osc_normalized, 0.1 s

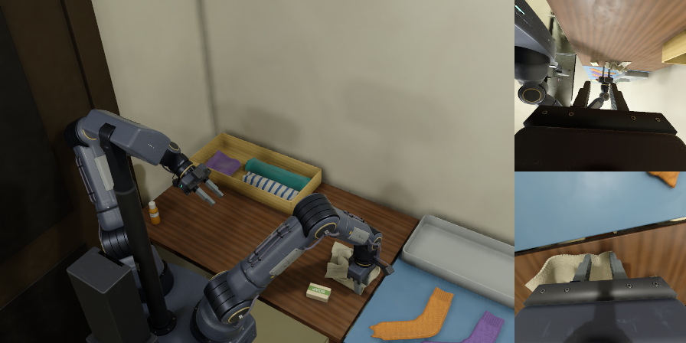R 442 -420 15, 1 0 -100, -99 12 -1, 33. L 383 104 191, 0 -86 -51, 100 0 0, 35. Base. Camera -607 -828 1376, 62 47 -63, 57 -82 -5

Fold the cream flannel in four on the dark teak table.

[0.000, 0.000, 0.000, 0.000, 0.000, 0.000, 0.40, 0.000, 0.000, 0.000, 0.000, 0.000, 0.000, 0.36, 0.000, 0.000, 0.000]
